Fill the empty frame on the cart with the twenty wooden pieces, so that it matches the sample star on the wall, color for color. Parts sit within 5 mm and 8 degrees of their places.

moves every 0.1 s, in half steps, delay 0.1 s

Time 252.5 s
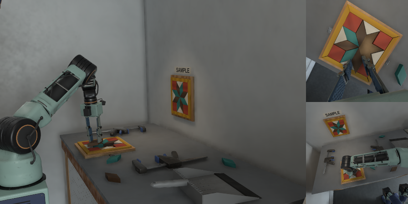C508 R427600647505600506594497466037e436509558

R507502501
R504504500
R502504499
R502506499
R500508500
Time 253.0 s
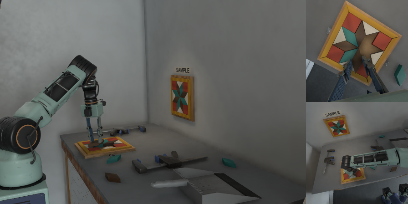C508 R428601647506600506594496466037e436510558

R498508496500502500500
R496504491
R499506494498502501500
R500510500495500504500
R502516504490498507500
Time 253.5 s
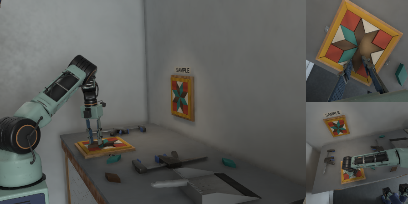C508 R428603646506600505594496465037e436510558

R499514503490498507500
R499508503
R500502500499500503500
hold
hold
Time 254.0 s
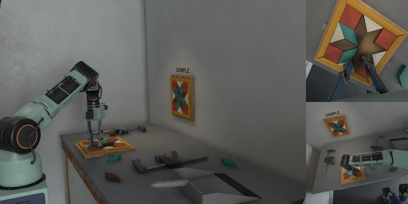C508 R428605646501600499594499466037e436516561

R501500502500500500510
R501500502500500500507
R500500500
hold
hold
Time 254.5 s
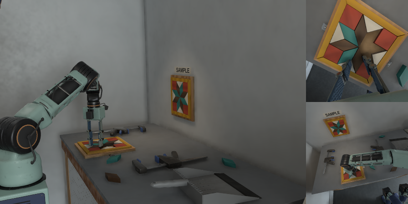C508 R428605646501600499594499466044e436516561

hold
R500490500
R505480497e506494493
R530476488504504498500e521482479
R560478477505510497540e535470462
R583480466507512497540
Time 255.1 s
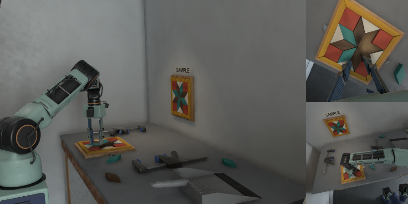C508 R430602645502600500594499465044e438514559

R594488461507514497540
R601490457507516497540
R600490460507514497540
R599490461507514497540
R598492459507514497540
